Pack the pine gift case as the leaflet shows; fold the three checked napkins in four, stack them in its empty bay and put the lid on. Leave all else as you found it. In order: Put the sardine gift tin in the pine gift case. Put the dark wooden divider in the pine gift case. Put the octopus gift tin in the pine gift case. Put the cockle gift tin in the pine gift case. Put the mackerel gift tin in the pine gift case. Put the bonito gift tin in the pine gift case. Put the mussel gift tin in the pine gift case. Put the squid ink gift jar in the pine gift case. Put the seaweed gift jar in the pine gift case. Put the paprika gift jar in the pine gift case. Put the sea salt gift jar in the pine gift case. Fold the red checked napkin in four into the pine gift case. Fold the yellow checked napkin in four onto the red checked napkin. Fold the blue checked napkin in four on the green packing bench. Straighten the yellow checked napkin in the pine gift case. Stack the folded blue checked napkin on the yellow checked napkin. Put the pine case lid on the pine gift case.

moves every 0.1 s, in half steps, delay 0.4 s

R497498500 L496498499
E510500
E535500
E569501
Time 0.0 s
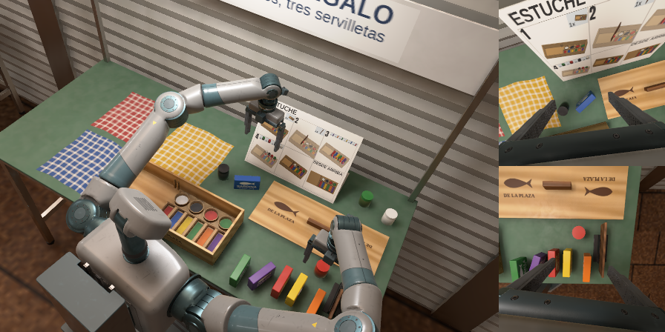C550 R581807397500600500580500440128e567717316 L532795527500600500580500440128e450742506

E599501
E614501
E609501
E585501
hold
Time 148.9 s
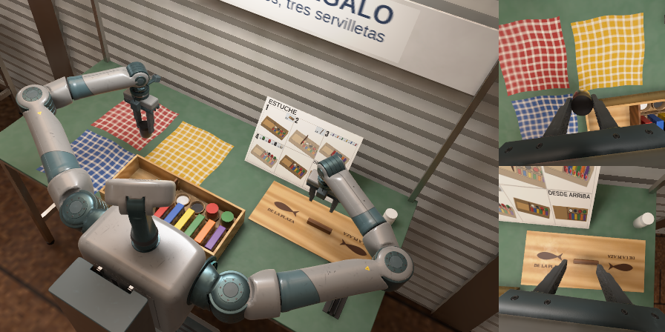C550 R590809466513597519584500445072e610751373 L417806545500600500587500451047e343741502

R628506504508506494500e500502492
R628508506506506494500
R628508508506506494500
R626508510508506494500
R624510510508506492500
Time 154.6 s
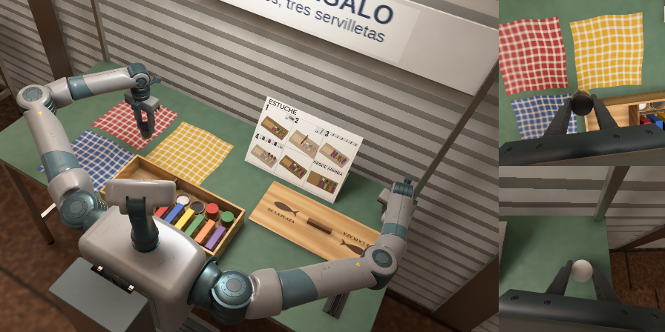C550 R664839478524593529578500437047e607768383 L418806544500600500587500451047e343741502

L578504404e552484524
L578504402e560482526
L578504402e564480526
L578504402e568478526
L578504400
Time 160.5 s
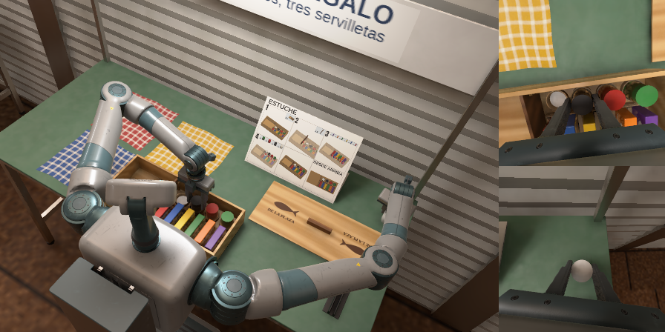C550 R664839478524593529578500437047e607768383 L472837479500600500587500451053e401746519

L498424498
L496424500500500500507e486450490
L490428508
L478434520
L458448542
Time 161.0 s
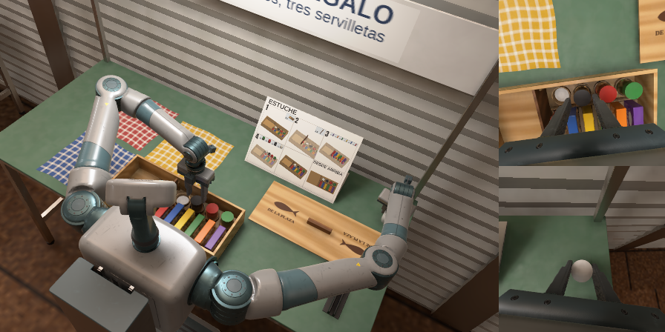C550 R664839478524593529578500437047e607768383 L472825479500600500587500451053e399739518

L438462562
L420476578
L412480584
L410482588e384514478
L410480588e390514474
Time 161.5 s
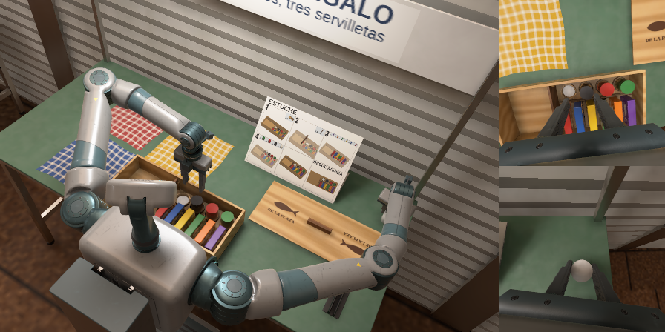C550 R664839478523593529578500437047e607768383 L469812483500600500587500451060e393730516

L410480588e396512470
L410480588
L408480588
L410482588
L410480588
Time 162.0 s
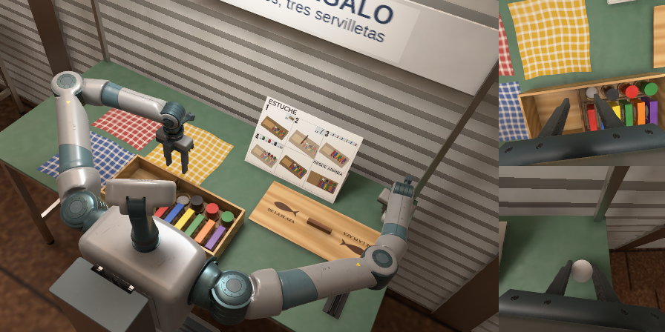C550 R664839478524593529578500437047e607768383 L453808499501600500587499451060e369733512

L410480588
L410480588e446512472
L410480588
L412480588
L414482584
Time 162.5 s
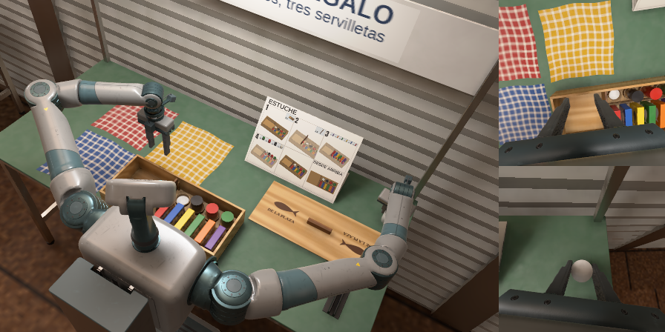C550 R664839478524593529578500437047e607768383 L433804519501600499587499451060e350737505

L422484574
L434486562
L452488546
L468490532
L482494518
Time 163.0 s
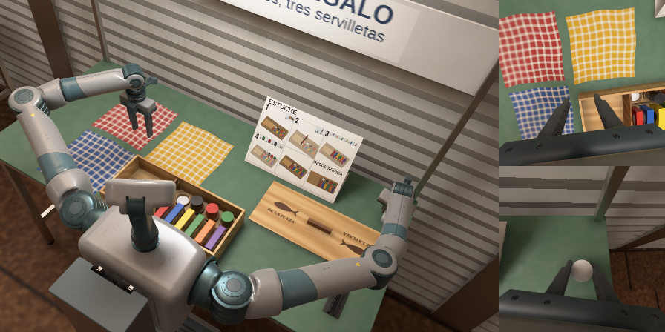C550 R664839478524593529578500437047e607768383 L415800537501600499587499451060e339740499

hold
hold
hold
hold
hold
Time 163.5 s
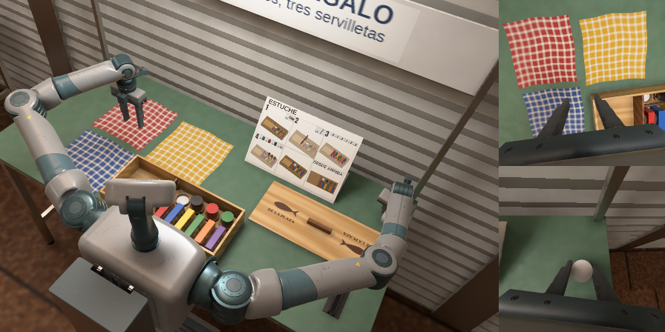C550 R664839478524593529578500437047e607768383 L406799545500600500587499451060e336742497

hold
L500498496
hold
hold
L500498498
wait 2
R496488496
R496478494
R494456490
R490436486
R484414480e508456474
